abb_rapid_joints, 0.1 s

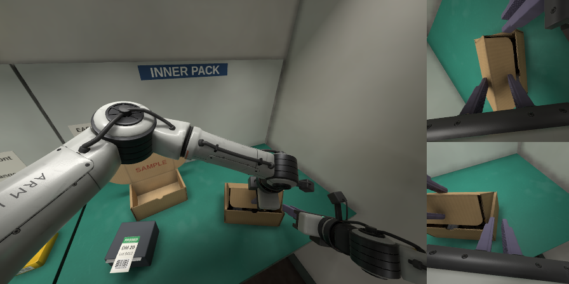R joints 73 67 -104 128 13 -49 95, 502 -224 103, 73 18 -65, 5 -98 -21, 18. L joints 101 -8 -110 82 75 -72 8, 517 -93 152, 47 3 -88, -88 -5 -47, 49. Torso joints 399. Base. Camera 158 12 590, 84 11 -53, 13 -99 0
T_ROB_R: MoveAbsJ [72.6,67.0,-104.0,127.6,13.5,-49.2,95.4], vmax, fine, tool0;
T_ROB_R: g_MoveTo 18.0;
T_ROB_L: MoveAbsJ [101.0,-7.5,-110.2,81.6,75.0,-72.0,7.7], vmax, fine, tool0;
T_ROB_L: g_MoveTo 48.9;
Set_torso [399.0];
Set_base [0.0,0.0,0.0];

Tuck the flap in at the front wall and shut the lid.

T_ROB_R: MoveAbsJ [72.6,66.7,-104.2,127.3,13.8,-49.3,95.2], vmax, fine, tool0;
T_ROB_L: MoveAbsJ [100.8,-7.8,-110.6,81.1,74.6,-71.9,7.7], vmax, fine, tool0;
T_ROB_L: g_MoveTo 48.5;
Set_base [0.0,0.1,0.0];
